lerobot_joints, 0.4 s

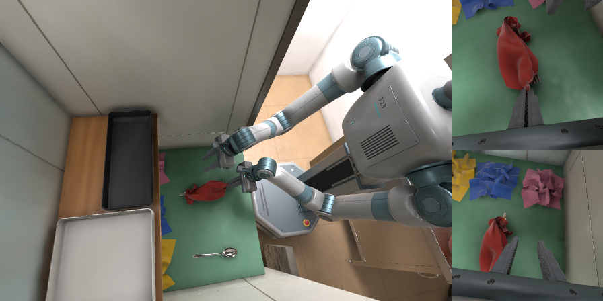R joints 22 1 -28 108 -3 -101 27, 634 -74 931, 50 0 -86, 0 -100 0, 44. L joints 4 -6 -32 107 -17 -89 29, 528 7 819, 47 -1 -88, 0 -100 1, 3. Torso joints 847. Base. Camera 696 257 1850, -16 -38 -91, -98 13 12
{"right_j1.pos": 22.2, "right_j2.pos": 0.6, "right_j3.pos": -27.8, "right_j4.pos": 108.4, "right_j5.pos": -3.1, "right_j6.pos": -100.8, "right_j7.pos": 27.0, "right_grip.pos": 34, "left_j1.pos": 4.5, "left_j2.pos": -6.1, "left_j3.pos": -32.0, "left_j4.pos": 106.9, "left_j5.pos": -16.9, "left_j6.pos": -89.2, "left_j7.pos": 28.6, "left_grip.pos": 2, "t1.pos": 847.4, "forward.pos": 0.0, "left.pos": 0.0, "turn_left.pos": 0.0}

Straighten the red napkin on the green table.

{"right_j1.pos": 22.2, "right_j2.pos": 0.6, "right_j3.pos": -27.8, "right_j4.pos": 108.5, "right_j5.pos": -3.1, "right_j6.pos": -100.8, "right_j7.pos": 27.0, "right_grip.pos": 34, "left_j1.pos": 4.4, "left_j2.pos": -5.7, "left_j3.pos": -32.1, "left_j4.pos": 109.4, "left_j5.pos": -17.4, "left_j6.pos": -90.4, "left_j7.pos": 28.0, "left_grip.pos": 3, "t1.pos": 847.4, "forward.pos": 0.0, "left.pos": 0.0, "turn_left.pos": 0.0}
